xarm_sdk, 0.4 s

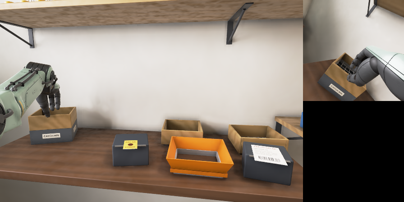R 645 323 149, 36 23 -90, 74 52 43, 21, tips 20 32 149, 27 73 150, 6 70 150, -16 70 146. Base. Camera -25 -313 332, 95 26 -18, 26 -96 0
arm.set_servo_cartesian([644.8, 322.6, 148.6, 154.5, 0.7, 124.6])
arm.set_gripper_position(157)
arm.move_thumb(20.1, 31.6, 148.9)
arm.move_index(27.2, 73.3, 149.6)
arm.move_middle(5.6, 70.4, 149.6)
arm.move_ring(-16.2, 69.6, 145.5)
base.move(0.0, 0.0, 0.0)

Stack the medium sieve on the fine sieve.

arm.set_servo_cartesian([644.8, 322.5, 157.5, 154.5, 0.7, 124.6])
arm.set_gripper_position(245)
arm.move_thumb(19.5, 30.0, 149.2)
arm.move_index(27.2, 81.8, 149.6)
arm.move_middle(5.6, 81.4, 149.6)
arm.move_ring(-16.2, 82.6, 145.5)
